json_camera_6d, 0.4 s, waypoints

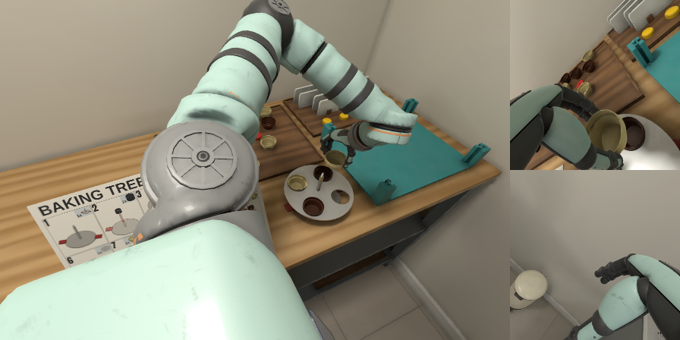R 580 461 -117, 3 65 76, 92 -31 23, 81, tips 13 -10 103, 18 89 104, 3 90 105. L 221 -36 647, 3 65 76, 55 62 -56, 52, tips 13 -6 105, 17 -70 106, 3 -71 105. Base. Head 67 48. Camera 613, -3 -66 -75
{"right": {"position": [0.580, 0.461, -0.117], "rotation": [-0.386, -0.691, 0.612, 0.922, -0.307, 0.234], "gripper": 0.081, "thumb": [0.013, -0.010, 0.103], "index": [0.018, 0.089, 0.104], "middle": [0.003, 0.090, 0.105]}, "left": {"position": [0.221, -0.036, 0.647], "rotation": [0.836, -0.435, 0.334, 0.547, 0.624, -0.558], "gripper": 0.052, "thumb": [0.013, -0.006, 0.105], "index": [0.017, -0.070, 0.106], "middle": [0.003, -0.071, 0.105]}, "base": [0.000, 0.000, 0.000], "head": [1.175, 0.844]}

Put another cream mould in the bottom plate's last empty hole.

{"right": {"position": [0.581, 0.462, -0.117], "rotation": [-0.386, -0.691, 0.611, 0.922, -0.308, 0.234], "gripper": 0.081, "thumb": [0.013, -0.010, 0.103], "index": [0.018, 0.089, 0.104], "middle": [0.003, 0.090, 0.105]}, "left": {"position": [0.244, 0.038, 0.644], "rotation": [0.861, -0.400, 0.315, 0.508, 0.641, -0.575], "gripper": 0.037, "thumb": [0.013, -0.012, 0.105], "index": [0.017, -0.065, 0.106], "middle": [0.003, -0.069, 0.105]}, "base": [0.000, 0.000, 0.000], "head": [1.174, 0.844]}
